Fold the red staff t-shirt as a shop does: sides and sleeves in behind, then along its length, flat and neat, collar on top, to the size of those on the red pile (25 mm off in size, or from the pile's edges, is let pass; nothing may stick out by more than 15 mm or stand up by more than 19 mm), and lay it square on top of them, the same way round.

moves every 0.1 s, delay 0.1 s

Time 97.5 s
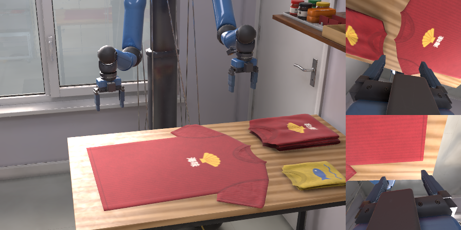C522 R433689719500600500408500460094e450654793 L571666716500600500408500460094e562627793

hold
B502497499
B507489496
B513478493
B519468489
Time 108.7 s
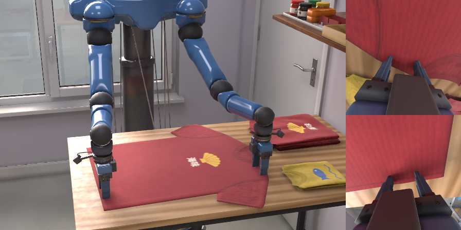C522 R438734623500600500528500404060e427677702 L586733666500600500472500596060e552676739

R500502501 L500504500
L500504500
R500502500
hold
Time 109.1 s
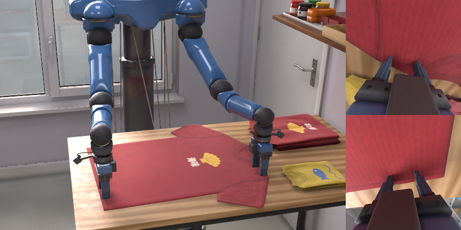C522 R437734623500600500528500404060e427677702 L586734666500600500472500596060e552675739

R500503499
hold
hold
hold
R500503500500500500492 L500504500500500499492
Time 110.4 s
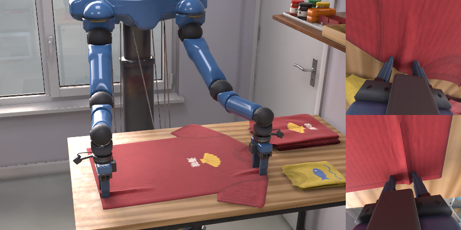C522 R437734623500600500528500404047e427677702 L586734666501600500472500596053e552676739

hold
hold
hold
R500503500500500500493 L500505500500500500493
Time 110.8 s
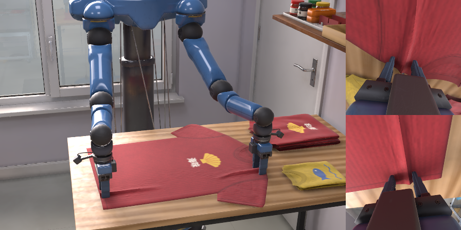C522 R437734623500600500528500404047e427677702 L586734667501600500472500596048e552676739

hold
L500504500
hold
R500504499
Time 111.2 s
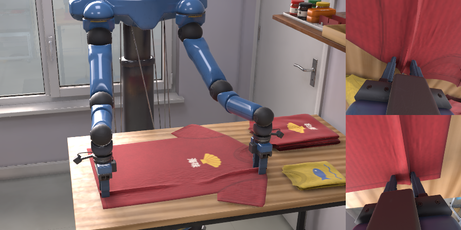C522 R437734623500600499528499404040e427677702 L586734667500600500472500596041e552676739

hold
R500504499501500500494 L500504500500500500494
hold
R500504500500500500500
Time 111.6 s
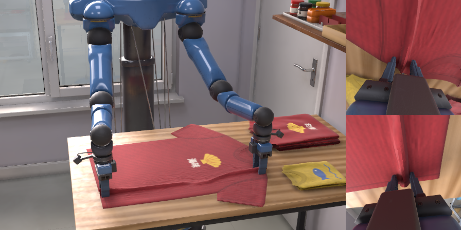C522 R437734623500600500528500404035e427677702 L586734667500600499472501596041e552676739

L500505500
hold
R500505500 L500504499
R501505500500500500494 L500504499501500500494
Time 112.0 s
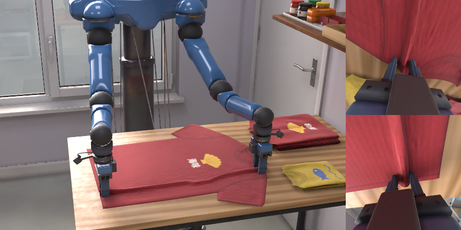C522 R437734623500600500528500404035e427677702 L586734667500600500472501596035e552676739

hold
L500504500500500500500
R500505500
hold
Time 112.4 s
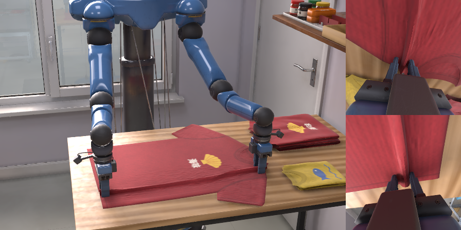C522 R437734623500600499528499404031e427677702 L586734667500600500472500596029e552676739

hold
R500506499501500500494 L500504500500500500494
hold
R500505500
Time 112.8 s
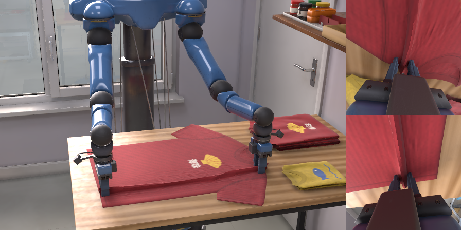C522 R438734623500600500528500404023e427677702 L586734667500600499472501596029e552676739

hold
hold
hold
R500505500500500500493 L500505499501500500493
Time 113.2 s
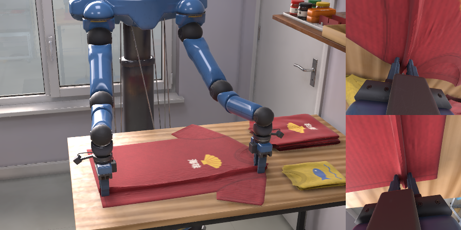C522 R438734623500600500528500404023e427677702 L586734667500600500472501596023e552676739

hold
hold
L500504500
hold
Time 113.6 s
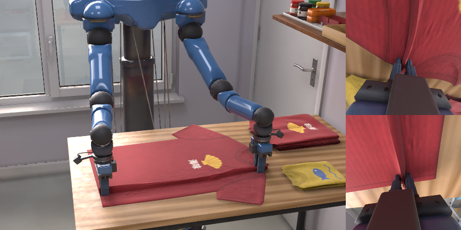C522 R437734623500600499528500404016e427677702 L586734667500600500472500596017e552675739

L500504500500500500500
R500504500500500500494 L500504500500500500494
hold
hold
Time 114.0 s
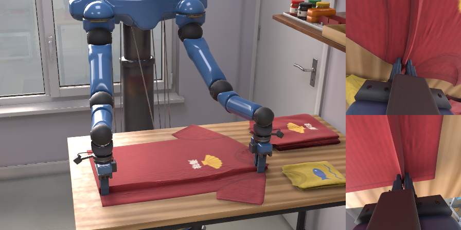C522 R437734623500600499528499404011e427677702 L586734667500600500472500596017e552676739

L500505500
R500505500
hold
R500505500501500500497 L500504499500500500497
R500505500501500500497 L500504499500500500504
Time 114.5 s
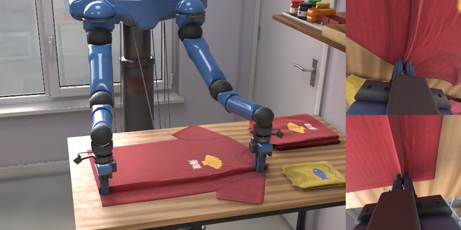C522 R437734623500600499528499404011e427677702 L586734667500600500472500596011e552676739

L500505499500500500509
hold
R500505500500500500495 L500504500501500500490
hold
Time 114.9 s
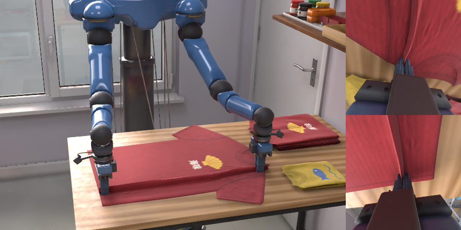C522 R437734623500600499528500404006e427677702 L586734667500600500472501596006e552676739

hold
L500505500500500500500
hold
hold
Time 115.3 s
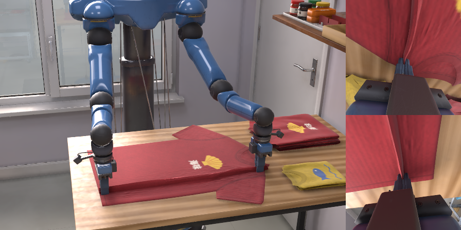C522 R437734623500600499528499404004e427677702 L586734667500600500472500596005e552676739

L500504499
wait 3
R500504499
R500501499e500495499 L500500499e500498501
R500495500e500490500 L500495499e500492501
R500489500e500485500 L500489499e500486500
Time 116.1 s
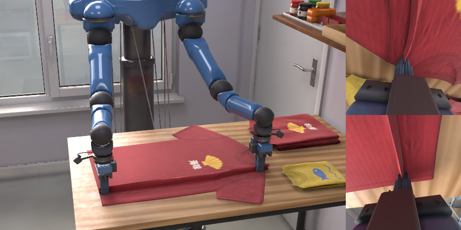C522 R438734623500600500528500404004e427677702 L586734667500600500472500596005e552675739

R500482500e500481499 L500482501e500482500
R500477501e500479499 L500476501e500480500
R500473501e500478499 L500473501e500479500
R500474500e500478499 L500474500e500479500
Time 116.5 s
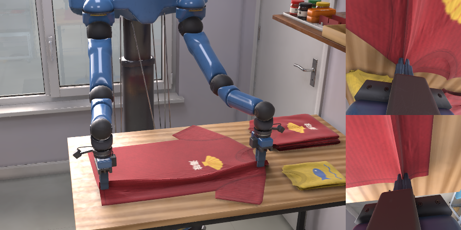C522 R438727623500600500528500404004e427669702 L586726666500600500472500596005e552668739

R500478500e500478499 L500479500e500480500
R499479500e500479499 L500479500e500480500
R499478500e500479500 L500478500e500480500
R500479501e500479499 L500480501e500480500
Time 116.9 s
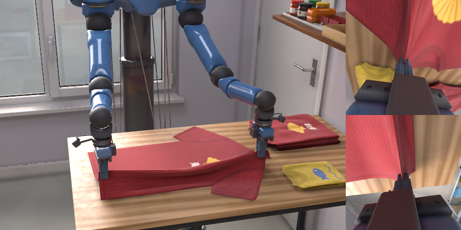C522 R438716623500600500528500404004e427660702 L586716666500600500472500596005e552659739

R500480501e500478500 L500480501e500479500
R500479501e500478500 L500479500e500479500
R500478500e500478499 L500478500e500479500
R500478500e500478499 L500478500e500479500
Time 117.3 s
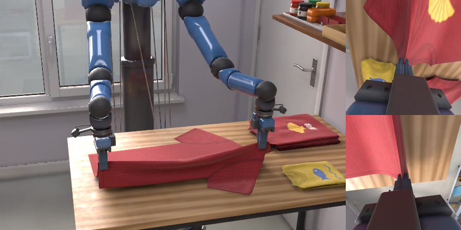C522 R438707623500600500528500404004e427650702 L586707666500600500472500596005e552649739

R500478500e500478499 L500478500e500479500
R499479501e500479500 L500479500e500479500
R499480501e500479500 L500479501e500479500
R500478501e500478499 L500478501e500479500
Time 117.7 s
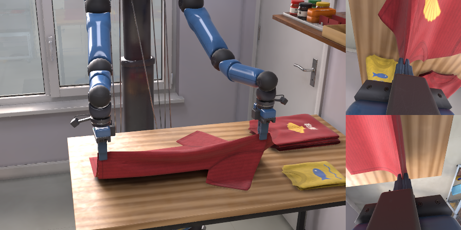C522 R438697623500600500528500404004e427641702 L586697666500600500472500596005e552639739

R500478500e500477499 L500478500e500479500
R500478500e500478499 L500478500e500479500
R500478500e500479499 L500478500e500480500
R500479501e500480500 L500479501e500481500
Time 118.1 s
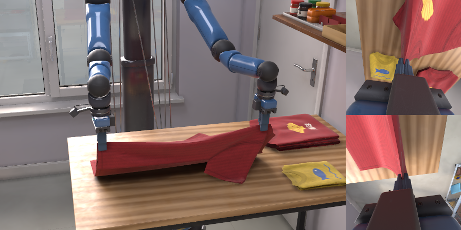C522 R438688623500600500528500404004e427631702 L586687666500600500472500596005e552630739

R500480501e500479500 L500480501e500480500
R499479501e500478499 L500479500e500479500
R499479500e500478499 L500480500e500479500
R500483500e500478499 L500483500e500480500
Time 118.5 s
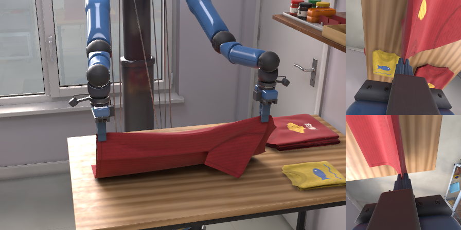C522 R438678623500600500528500404004e427622702 L586678666500600500472500596005e552621739

R500488500e500482500 L500488501e500483500
R500493501e500490500 L500493501e500492500
L501497500
hold
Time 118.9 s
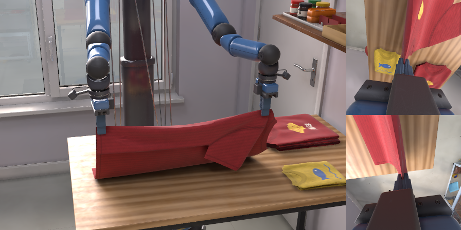C522 R438673623500600500528500404004e427615702 L585673667500600500472500596005e552614739

L500498500
hold
hold
R500497500 L500498500
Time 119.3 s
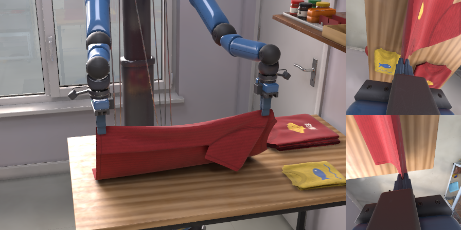C522 R438673623500600500528500404004e427615702 L586673666500600500472500596005e552614739

R500496498 L501496499499500499500
R501493497498500499500 L501493497497500499500
R501491496496500499500 L501491495496500499500
R501489494496501499500 L502488494496500499500
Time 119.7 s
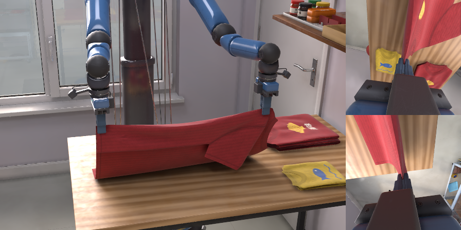C522 R438671622500600498528498404004e427615702 L586671666501600498472502596005e552614739

R502485492495501498500 L503485493495500498500
R503481490493500498500 L504481490493500498500
R503479489492500498500 L503480489492500498500
R504477487491500497500 L504477488491500497500
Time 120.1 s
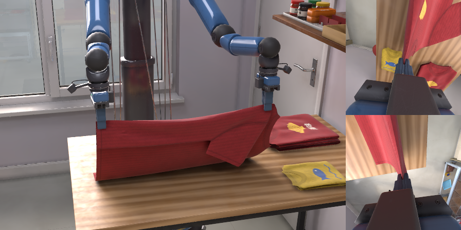C522 R439665618502599490528490404004e426616703 L587665662503599490472510595005e552615740

R504476487491500497500 L505476487491500497500
R503476487491500497500 L505475487491500497500
R504476486491500497500 L504475487491500497500
R504476486491500497500 L504476487491500497500
